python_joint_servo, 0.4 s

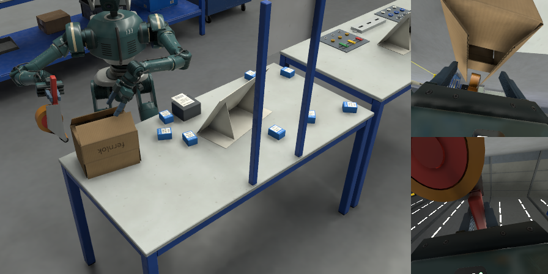R joints 41 62 -29 110 24 -27 38, 611 -312 409, 97 23 6, -22 96 -15, 22. L joints 85 13 -73 74 93 -69 -19, 548 -82 281, 13 -58 -80, 98 21 0, 95. Torso joints 403. Base. Camera 2389 -109 1468, -77 19 -60, 25 97 -1
right.servo_j([0.714, 1.085, -0.499, 1.924, 0.422, -0.466, 0.656])
right.gripper.move(0.022)
left.servo_j([1.491, 0.229, -1.277, 1.295, 1.620, -1.207, -0.331])
left.gripper.move(0.095)
torso.move(0.403)
base.move(0.000, 0.000, 0.000)

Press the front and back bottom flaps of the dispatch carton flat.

right.servo_j([0.552, 1.005, -0.428, 1.936, 0.258, -0.433, 0.697])
right.gripper.move(0.000)
left.servo_j([1.415, 0.241, -1.312, 1.311, 1.578, -1.134, -0.351])
left.gripper.move(0.078)
